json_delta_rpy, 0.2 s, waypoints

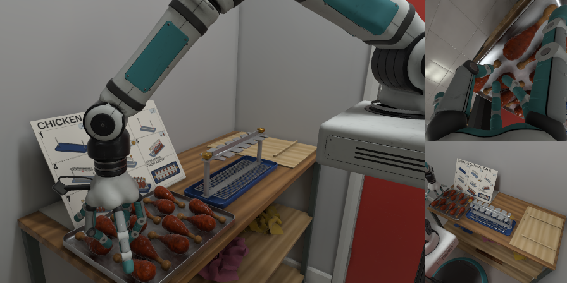R 479 436 850, 0 0 -100, -15 -99 0, 25, tips 0 -20 146, 110 -36 132, 11 16 147, -12 17 147, -112 -37 129. Base. Camera 0 747 1234, 57 -76 -30, -79 -61 2

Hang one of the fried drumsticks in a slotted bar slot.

{"arm": {"position": {"x": -2.8, "y": 0.4, "z": -40.0}, "rotation": {"roll": -0.1, "pitch": 0.1, "yaw": 0.0}, "thumb": {"thumb_x": 0.0, "thumb_y": 0.5, "thumb_z": 0.7}, "index": {"index_x": 3.4, "index_y": -1.0, "index_z": -3.5}, "middle": {"middle_x": 0.3, "middle_y": 0.2, "middle_z": 0.1}, "ring": {"ring_x": -0.1, "ring_y": -0.1, "ring_z": 0.3}, "little": {"little_x": -0.1, "little_y": 0.1, "little_z": -0.1}}, "base": {"forward": 0.0, "left": -0.6, "turn_left": 0.0}}
